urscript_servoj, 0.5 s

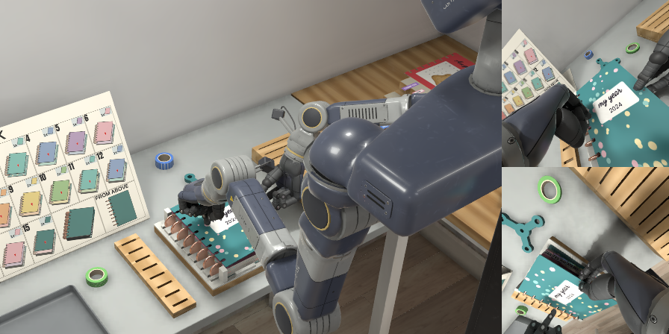R joints 22 55 -87 55 89 -57 115, 537 15 874, 0 92 -38, -2 -38 -92, 0, tips 15 41 124, 24 53 125, 6 54 125, -10 43 55, -22 42 51. L joints -4 15 -6 88 -5 -66 10, 537 142 890, 0 0 -100, -100 0 0, 0, tips 21 -44 80, 17 -48 125, 6 -44 75, -10 -40 66, -22 -38 60. Torso joints 691. Base. Camera -526 851 2049, 62 -48 -62, -59 -81 3
servoj([0.3806, 0.9644, -1.5267, 0.9574, 1.5459, -1.0017, 2.0067]) # right
rq_move(255) # right
set_thumb([0.015, 0.041, 0.124]) # right
set_index([0.024, 0.053, 0.125]) # right
set_middle([0.006, 0.054, 0.125]) # right
set_ring([-0.010, 0.043, 0.055]) # right
set_little([-0.022, 0.042, 0.051]) # right
servoj([-0.0681, 0.2552, -0.1029, 1.5282, -0.0833, -1.1466, 0.1810]) # left
rq_move(255) # left
set_thumb([0.021, -0.044, 0.080]) # left
set_index([0.017, -0.048, 0.125]) # left
set_middle([0.006, -0.044, 0.075]) # left
set_ring([-0.010, -0.040, 0.066]) # left
set_little([-0.022, -0.038, 0.060]) # left
set_torso([0.691])
set_base([0.000, 0.000, 0.0000])

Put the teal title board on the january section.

servoj([0.3752, 0.9650, -1.5276, 0.9519, 1.5422, -1.0018, 2.0101]) # right
set_thumb([0.016, 0.052, 0.120]) # right
set_index([0.022, 0.048, 0.123]) # right
set_middle([0.006, 0.049, 0.122]) # right
set_ring([-0.010, 0.042, 0.056]) # right
set_little([-0.021, 0.042, 0.050]) # right
servoj([-0.0749, 0.2449, -0.1070, 1.5148, -0.0939, -1.1167, 0.1962]) # left
set_ring([-0.010, -0.041, 0.066]) # left
set_little([-0.022, -0.039, 0.060]) # left
set_base([0.000, 0.000, 0.0002])
